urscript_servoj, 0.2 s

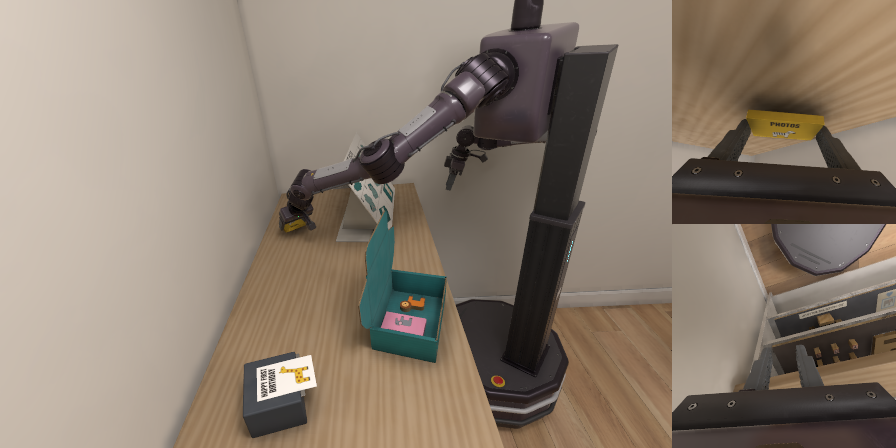R joints -33 16 -27 129 15 -77 -10, 295 -107 867, 23 11 -97, -44 90 0, 30. L joints 40 48 -49 50 -36 1 52, 658 428 852, 61 -20 -77, 30 95 0, 82. Torso joints 826. Base. Camera -285 1129 1494, 62 -61 -50, -74 -66 -11
servoj([-0.5731, 0.2876, -0.4708, 2.2526, 0.2596, -1.3478, -0.1780]) # right
rq_move(186) # right
servoj([0.7047, 0.8372, -0.8516, 0.8731, -0.6259, 0.0129, 0.9025]) # left
rq_move(64) # left
set_torso([0.826])
set_base([0.000, 0.000, 0.0000])

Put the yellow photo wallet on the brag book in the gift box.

servoj([0.6902, 0.9124, -0.8137, 0.9985, -0.6747, -0.0246, 0.9558]) # left
rq_move(79) # left
